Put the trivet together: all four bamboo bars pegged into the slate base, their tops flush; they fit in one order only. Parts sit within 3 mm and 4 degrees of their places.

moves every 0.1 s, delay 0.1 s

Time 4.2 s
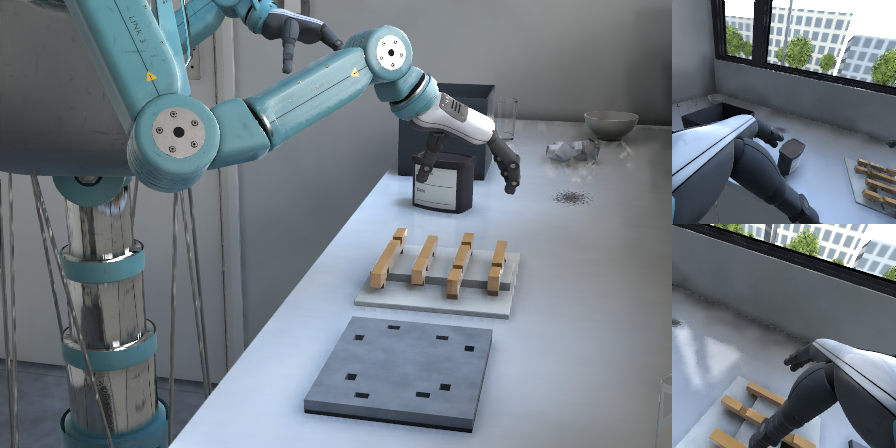C518 R545580557510591540597500476096t515488623i521606624m504606625e456557507 L494556660530563429408501462096t515512623i521394624m504394625e395563673

R500513500t500511501i500488501m500488500
R500513500t500512500i500488500m500488500
R500513500t500512500i500489500m500488500
R500513500t500512500i500489500m500488500
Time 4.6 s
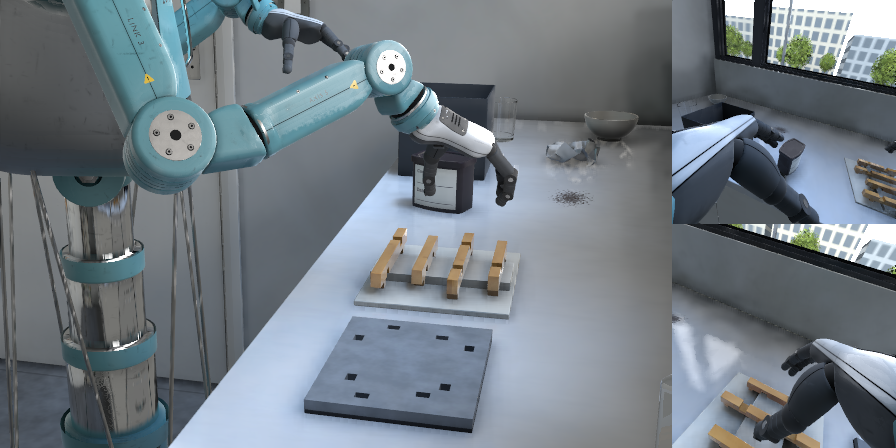C518 R545585557510591540597500476074t515502624i521590626m504592625e454558507 L494556660530563429408501462096t515512623i521394624m504394625e395563673

R499513500t500513500i500489500m500488500
R499513500t500512500i500488500m500488500
R500512500t500510500i500488500m500488500
R501512500t500509500i500488500m500488500
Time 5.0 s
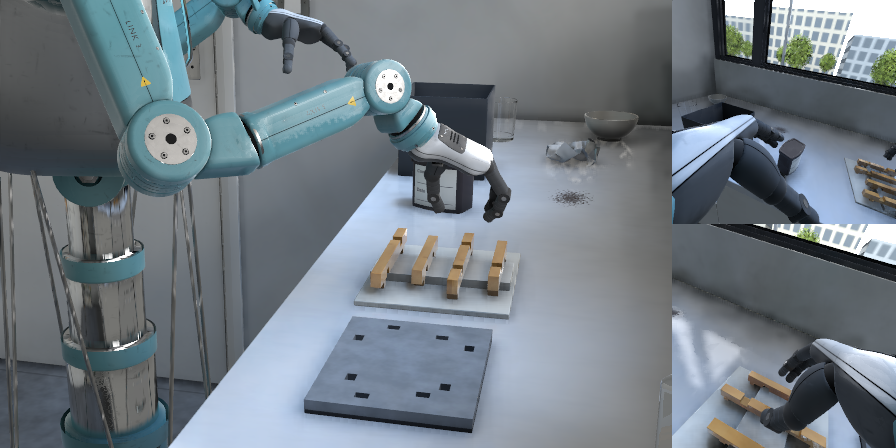C518 R545591557510591540597500476045t515517624i521576626m504577625e453559508 L494556660530563429408501462096t515512623i521394624m504394625e395563673

R500513500t500509500i500494500m500495500
R500513500t500508500i500494500m500495500
R500512500t500502499i500496499m500498499
R500511500t501512497i500488497m500493498
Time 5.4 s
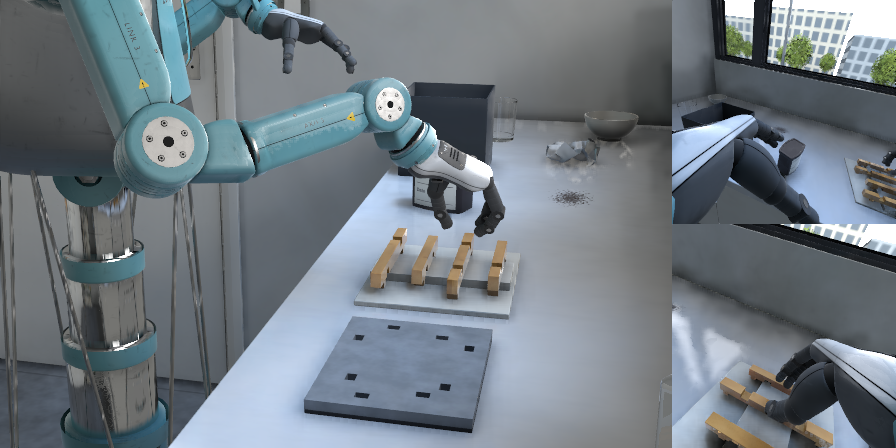C518 R545596557510591540597500476026t515526625i521567626m504568625e452559509 L494556660530563429408501462096t515512623i521394624m504394625e395563673

R500507500t500500499i500499500m500499500
R500503500t501509498i500495499m500498499
Rt499496501i500505501m500501501
Rt500501500i500499500m500499500
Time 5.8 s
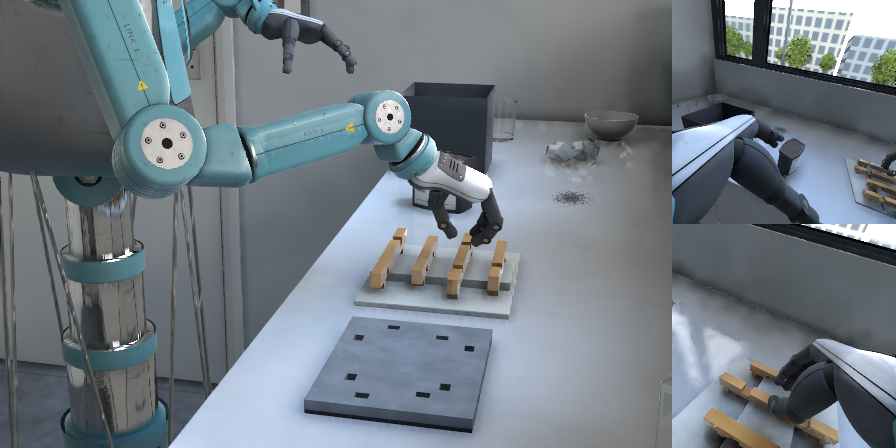C518 R545599557510591540597500476016t516532623i521561624m504565624e451560510 L494556660530563429408501462096t515512623i521394624m504394625e395563673

Rt500507499i500496499m500497500
Rt500500501i500501500m500501500
Rt500497502i500504501m500501501
Rm500502501
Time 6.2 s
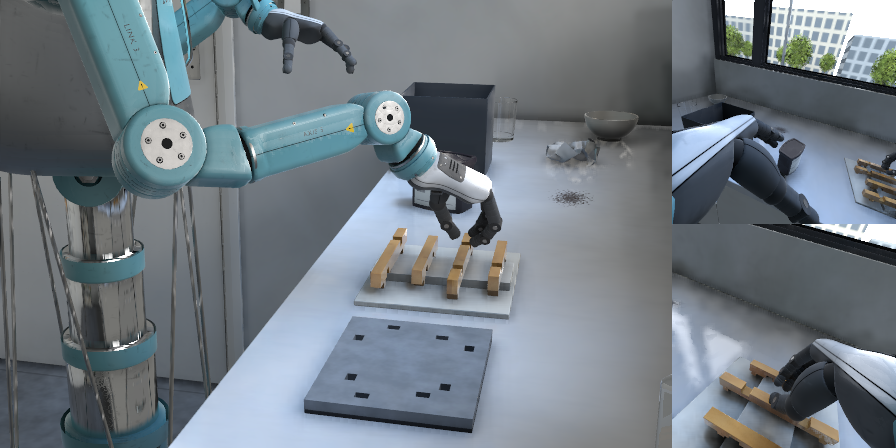C518 R545599557510591540597500476016t515533624i521562625m504565625e451560510 L494556660530563429408501462096t515512623i521394624m504394625e395563673

Rt500496501
hold
R500502500t500505500i500497500m500497500
R500509500t500507500i500495500m500495500
R499516501i500495500m500495500
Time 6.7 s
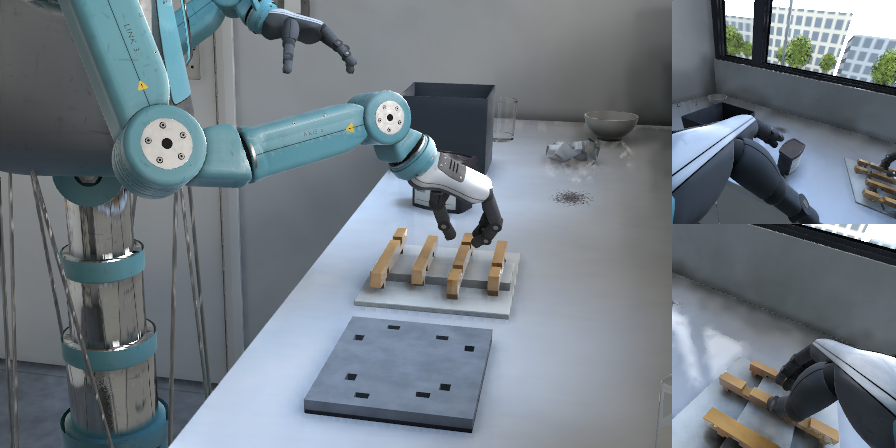C518 R545599557510591540597500476018t515531625i521564626m504564626e451560510 L494556660530563429408501462096t515512623i521394624m504394625e395563673

R499516501t500506500i500494500m500495500
R500513500t500505500i500494500m500495500
R500509500t500505500i500494500m500494500
R499508500t499500499i500494499m500499499
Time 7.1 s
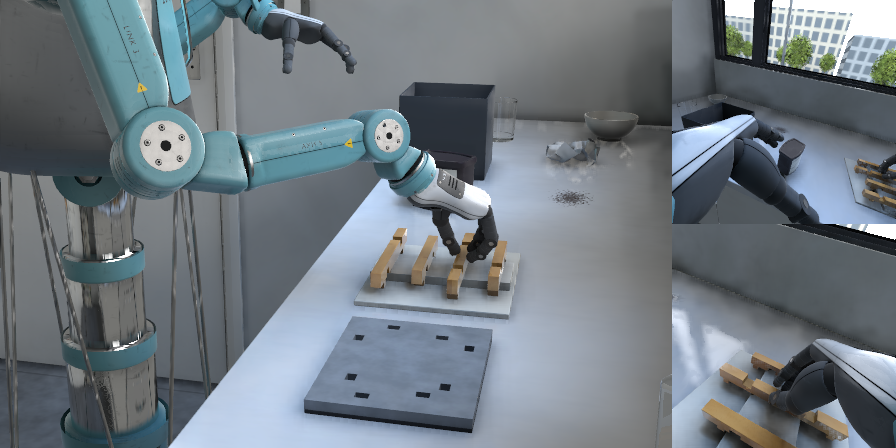C518 R545604558511591541597499476006t517537625i521557626m504559626e450560511 L494556660530563429408501462096t515512623i521394624m504394625e395563673

Rt499503499i500497500m500497499
Rt498504498i500499499m500497498
R499508500i500501500
hold
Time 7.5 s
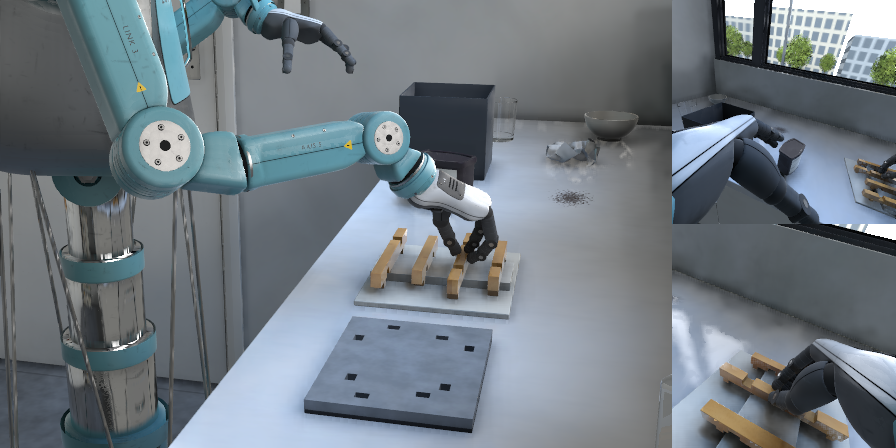C518 R545605558511591541597499476005t517537625i521554625m504559626e450560511 L494556660531563429408501462096t515512623i521394624m504394625e395563673

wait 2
R499503500t499502500m500499500
R499498500t500501500m500500501
R499495500t500499500i500501500m500501500
R500494500t500498500i500502500m500501499
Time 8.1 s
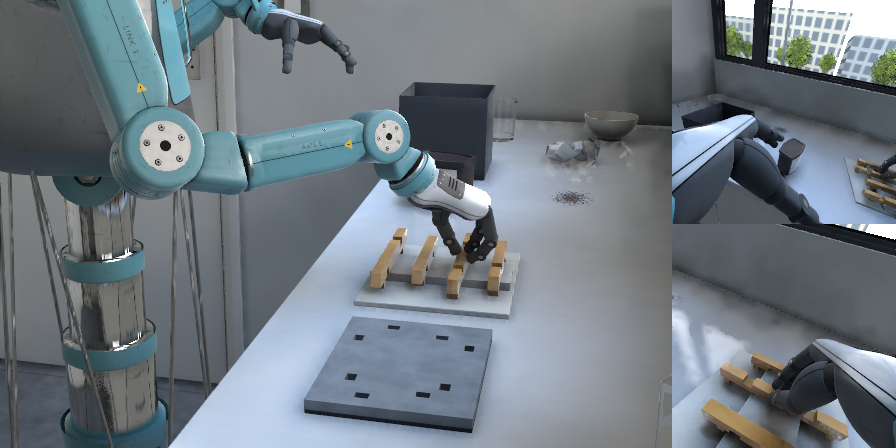C518 R545604558510591540597500476005t517537625i521554625m504560627e450560511 L494556660530563429408501462096t515512623i521394624m504394625e395563673

R500496500t500496500i500503500m500502499
Rt499493500i500509500m500506499
Rt499493500i500509500
hold
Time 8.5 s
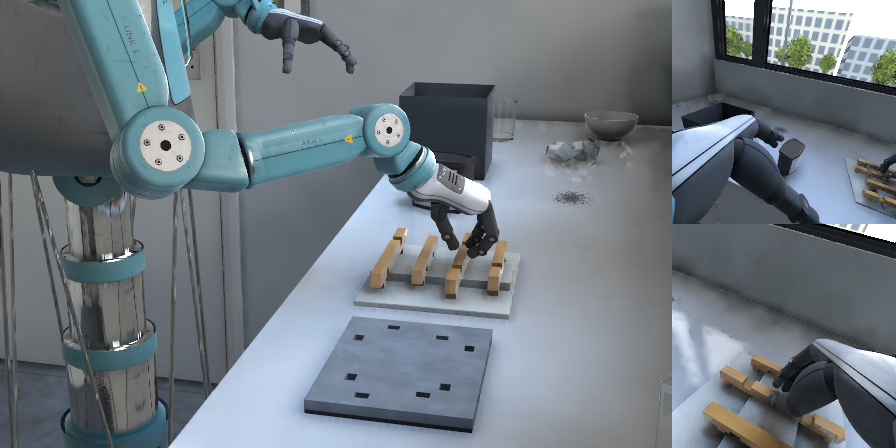C518 R545603558510591540597500476014t516532625i521560625m504563625e451560511 L494556660530563429408501462096t515512623i521394624m504394625e395563673

Rm500501500
Rt499498500i500503500m500501500
Ri500502500
hold
Rt500499500
hold
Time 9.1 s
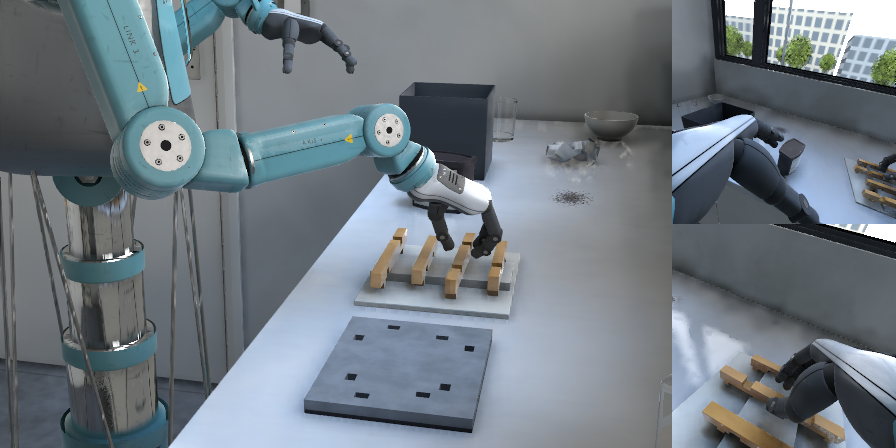C518 R545603558510591540597500476024t515527625i521567625m504566625e451560511 L494556660530563429408501462096t515512623i521394624m504394625e395563673

hold
R500507501500501500500
R499513501500502500500
R499511501
hold
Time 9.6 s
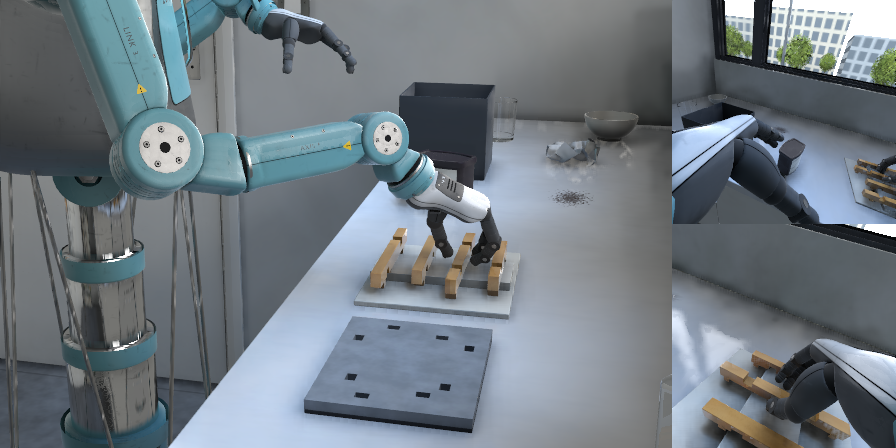C518 R544606558511591540597500474024t515527625i521567625m504566625e450561512 L494556660530563429408501462096t515512623i521394624m504394625e395563673

R500501500
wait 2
Rt500506500i500495500m500495500
hold
Ri500495500m500495500
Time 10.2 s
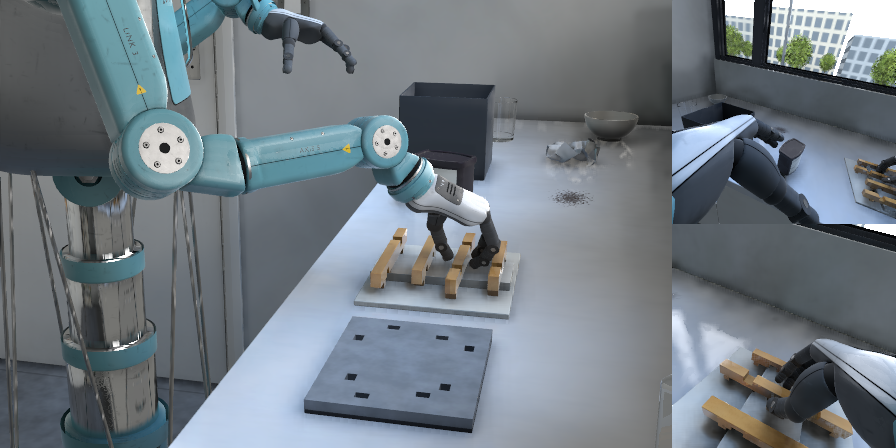C518 R544607558511591540597500474017t515531625i521563625m504563625e450561512 L494556660530563429408501462096t515512623i521394624m504394625e395563673

Rt500505500i500495500m500495500
Rt500505500i500495500m500495500
Rt500503500i500495500m500495500
Rt500503499i500498499m500499499
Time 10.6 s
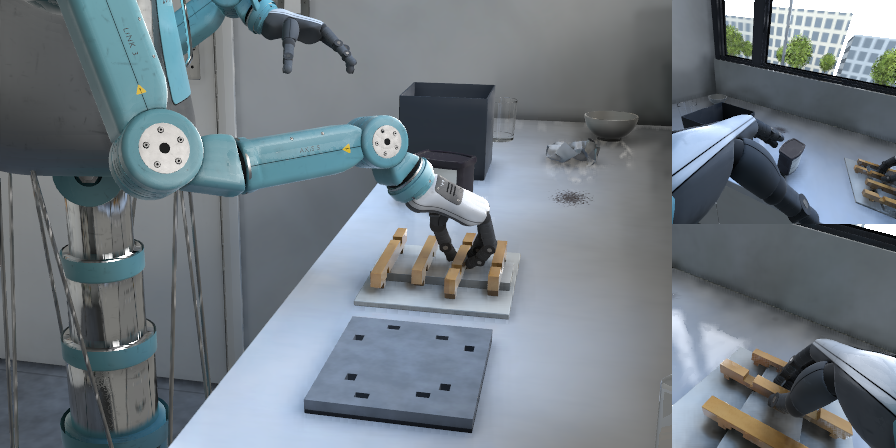C518 R545606558511591540597500474011t515533625i521559626m504559626e450561512 L494556660530563429408501462096t515512623i521394624m504394625e395563673

hold
hold
hold
hold
R500490500
